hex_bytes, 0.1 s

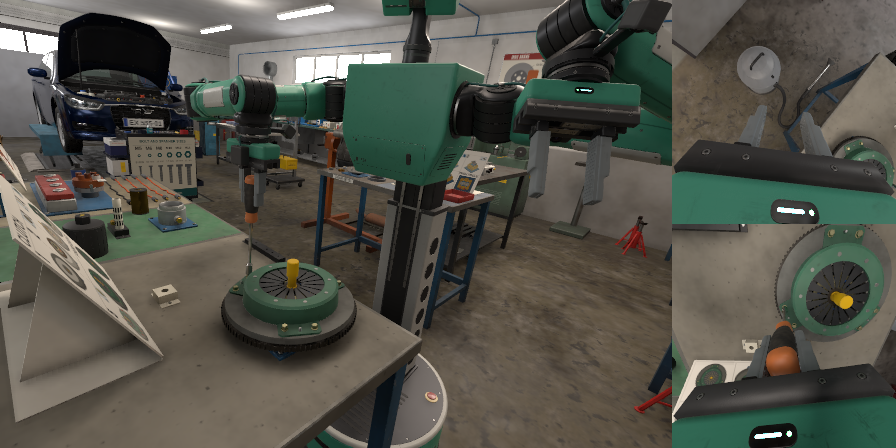R -164 199 696, -1 100 1, 83 1 -55, 29. L 262 61 363, -12 88 -46, -97 0 26, 45. Base. Camera 445, 3 33 94, 100 -9 0

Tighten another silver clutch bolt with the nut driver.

8007F58027FF809620FF2800800800800800800970800800800
